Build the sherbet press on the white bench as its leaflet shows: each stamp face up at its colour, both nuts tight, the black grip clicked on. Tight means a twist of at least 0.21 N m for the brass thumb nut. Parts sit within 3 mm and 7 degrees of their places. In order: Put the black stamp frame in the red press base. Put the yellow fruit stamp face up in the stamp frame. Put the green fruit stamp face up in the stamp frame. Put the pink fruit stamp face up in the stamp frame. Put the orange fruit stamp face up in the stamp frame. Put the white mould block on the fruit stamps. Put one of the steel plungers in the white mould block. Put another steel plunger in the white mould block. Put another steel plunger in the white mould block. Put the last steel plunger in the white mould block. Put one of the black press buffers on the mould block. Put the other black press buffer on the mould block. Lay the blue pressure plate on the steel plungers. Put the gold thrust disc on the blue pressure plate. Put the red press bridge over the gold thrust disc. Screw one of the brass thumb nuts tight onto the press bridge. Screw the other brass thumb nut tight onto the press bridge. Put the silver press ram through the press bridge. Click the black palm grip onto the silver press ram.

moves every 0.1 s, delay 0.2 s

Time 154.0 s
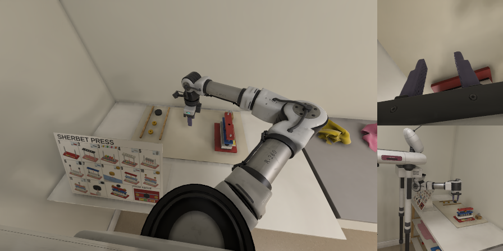C550 R497633366500600500514500599045e566566308 E507550

R455509504500464500500
R455510504500464500500
R455510503500464500500
R456511503501464501500
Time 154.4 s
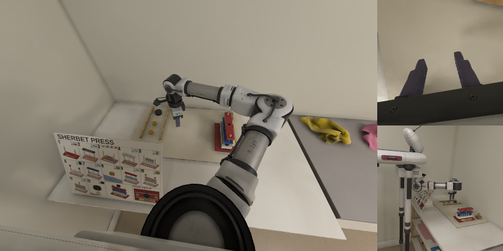C550 R478636367500600499460501592045e553569320 E507550

R456513504501464501500
R456515504500463500500
R455517504500463500500
R456521503500465500500
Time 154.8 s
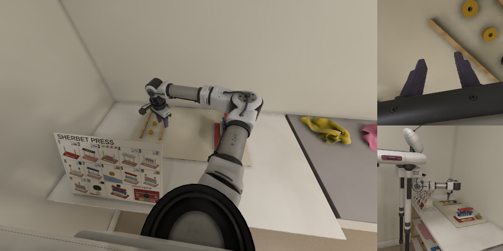C550 R458642369500600500417500556045e538573329 E507550

R461524503501468500500
R473526502501478500500
R486523501500488501500
R495514500500495501500
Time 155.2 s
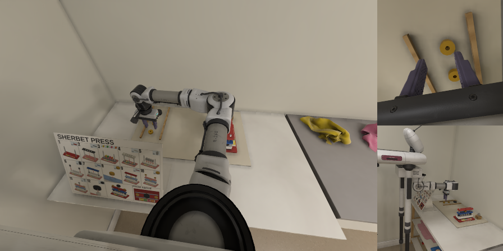C550 R442652370500600500401500514045e523579334 E507550

hold
hold
hold
R500505500e499507500
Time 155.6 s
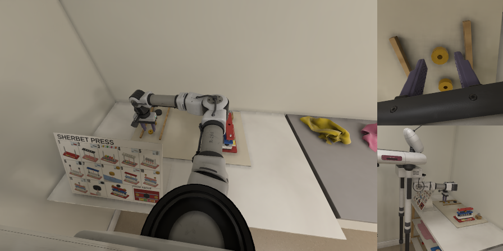C550 R440656370500600500400500510045e522582335 E507550

R500510500
R500512500
R500511500
R500509500
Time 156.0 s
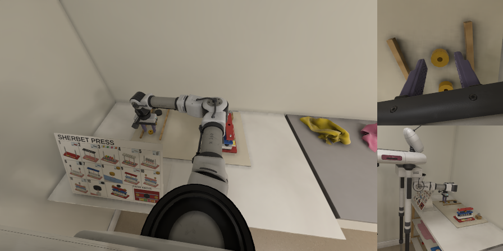C550 R441660370500600500401500510045e522585334 E507550

R501506500
R501503500
R500501500
R500500500500500500460
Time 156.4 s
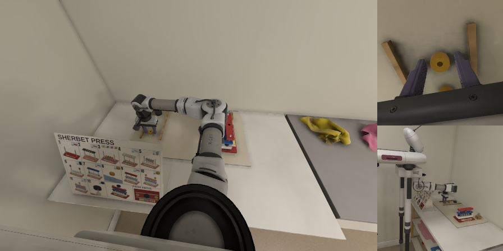C550 R441662370500600500401500510045e522586334 E507550

R500500500500500500460
R500500500500500500460
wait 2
R500500500500500500470
hold
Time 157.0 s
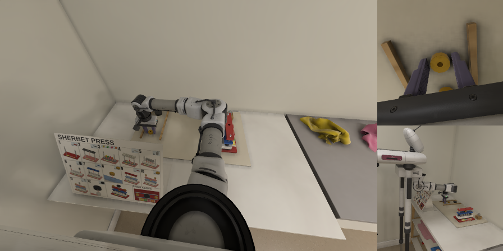C550 R441663370500600500401500510029e521586334 E507550

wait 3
R504487499
R509474498
R521467495500499500500
R533467492
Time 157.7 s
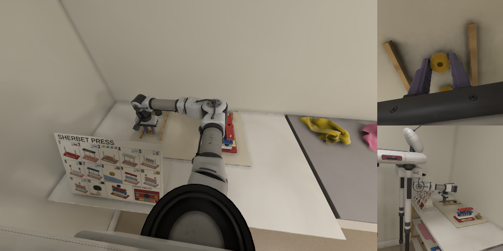C550 R442659370500600500401500510029e524583334 E507550

R541470490499498500500
R544474489
R546477488500498499500
R547479488500498499500
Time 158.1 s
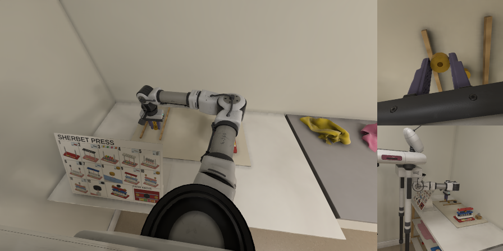C550 R456645367499600500400499508029e540575328 E507550

R547481488499498500500
R548483488499497500500
R549484488e537495468
R549485488500498500500e534494466
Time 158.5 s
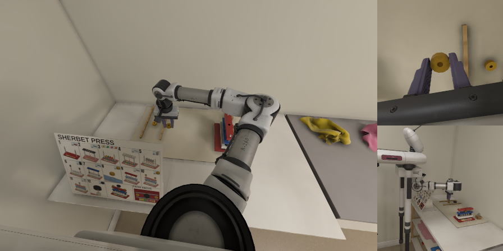C550 R477637361500600500400500505029e558570316 E507550

R549486488500498500500e532494464
R549486488500498499500
R549488488499498499500
R549489488499498500500
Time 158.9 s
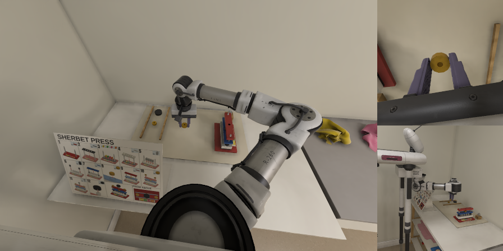C550 R498630356500600500400500501029e573567300 E507550

R550490488500498500500
R550491487500497500500
R550492487
R550494487500498499500
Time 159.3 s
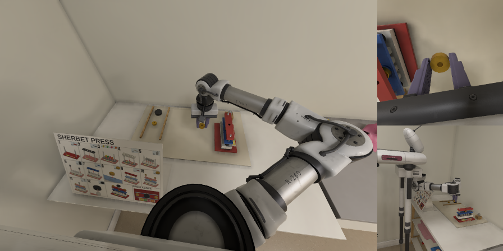C550 R520625350500600500400500498029e583566282 E507550

R550497488500498499500
R547501489500498499500
R534509491500498500500
R520515495
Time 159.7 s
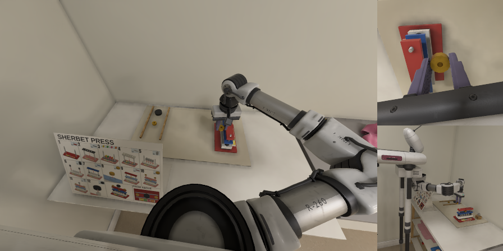C550 R542623345500600500400500494029e588566265 E507550

R509511498
hold
R499500500
hold
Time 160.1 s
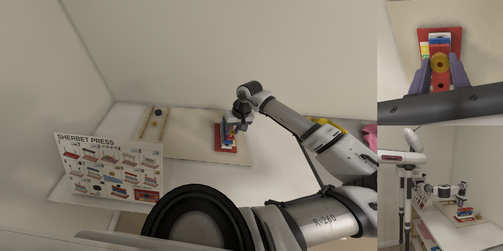C550 R550627343500600500400500493029e589569261 E507550

hold
hold
R500501500
R500503500
R501505501
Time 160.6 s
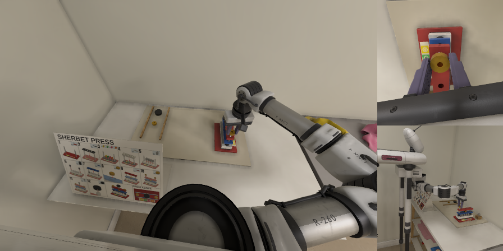C550 R550628343500600500400500493029e589569261 E507550

R501505501
R500504500
R499504500
R499506499
